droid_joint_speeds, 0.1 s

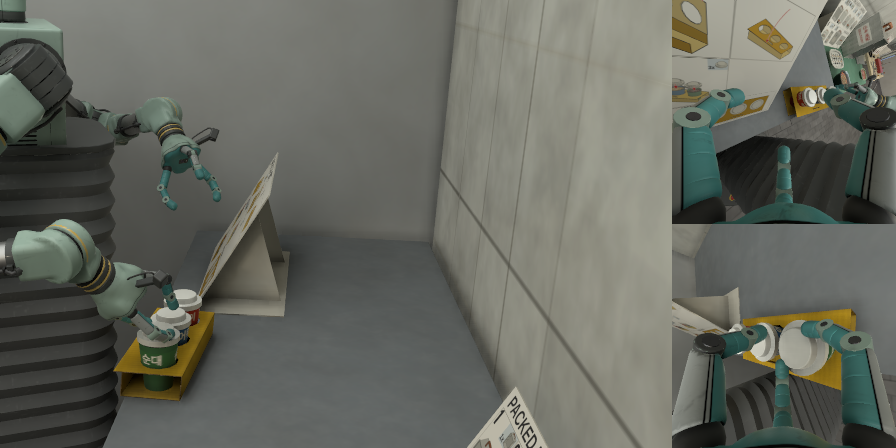R joints -50 17 46 134 -124 72 -65, 215 -382 120, 69 28 -67, -62 -25 -74, 49, tips 0 -30 145, 30 13 146, -31 15 146. L joints 38 44 -51 129 -124 65 -41, 385 23 229, 13 -81 -57, -4 -58 81, 98, tips 0 57 147, 49 -28 147, -49 -28 147. Torso joints 470. Base. Camera -74 -1619 683, 42 86 -29, 91 -42 6

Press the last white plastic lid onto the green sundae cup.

[0.00, 0.00, 0.00, 0.00, 0.00, 0.00, 0.00, 0.77, 0.000, 0.000, 0.000, 0.000, 0.000, 0.000, 0.000, 0.000, 0.000, 0.00, 0.00, 0.00, 0.00, 0.00, 0.00, 0.00, 0.31, 0.000, 0.000, 0.000, 0.000, 0.000, 0.000, 0.000, 0.000, 0.000, 0.000, 0.000, 0.000, 0.00]
